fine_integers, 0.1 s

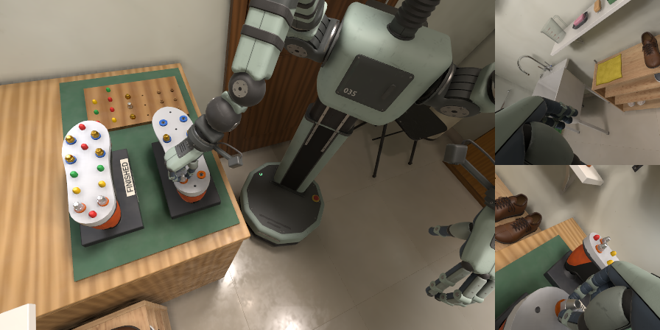R 511 -337 191, 0 1 -100, 73 -69 0, 4, tips 12 29 104, 13 53 105, 6 38 53, -9 36 46. L 546 136 379, 0 0 -100, -100 0 0, 81, tips 13 10 103, 18 -89 104, 3 -89 105, -11 -90 102. Base. Camera 750 -158 737, -53 -8 -84, -38 91 15
51111,-33683,19142,-28782,-12436,-71,366,1220,2899,10435,1276,5280,10524,554,3770,5290,-907,3590,4648,54566,13573,37942,22210,-22209,-35,8060,1260,1028,10332,1775,-8898,10428,334,-8947,10526,-1057,-9014,10208,0,0,0

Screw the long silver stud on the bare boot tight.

51223,-33295,19162,-30874,-5509,-74,19,1516,4108,10051,1505,4107,10159,552,3772,5281,-911,3593,4640,54560,13612,37939,22208,-22217,-15,8060,1260,1028,10332,1776,-8898,10428,334,-8947,10526,-1057,-9014,10208,0,8,7
